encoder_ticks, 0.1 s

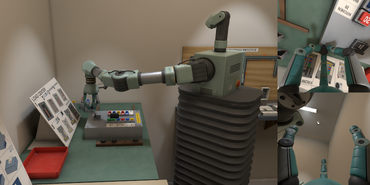R joints -19 21 -11 136 -151 -78 -24, 205 -203 345, -1 15 99, 90 -43 7, 142, tips 0 -82 147, 71 41 147, -71 41 147. L joints 77 38 -64 51 -150 120 156, 620 405 103, 0 0 -100, -99 -12 0, 19, tips 0 18 146, 15 -9 145, -16 -9 145. Torso joints 388. Base. Camera -494 1253 604, 63 -72 -29, -75 -66 1
1828,2282,1926,3596,333,1164,1773,142,0,-82,147,71,41,147,-71,41,147,2925,2485,1318,2632,345,3411,3817,19,0,18,146,15,-9,145,-16,-9,145,388,0,0,2048

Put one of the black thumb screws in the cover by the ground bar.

1828,2282,1926,3596,333,1164,1773,142,0,-82,147,71,41,147,-71,41,147,2921,2484,1320,2631,345,3406,3819,4,0,4,139,-3,1,135,3,2,135,388,0,0,2048
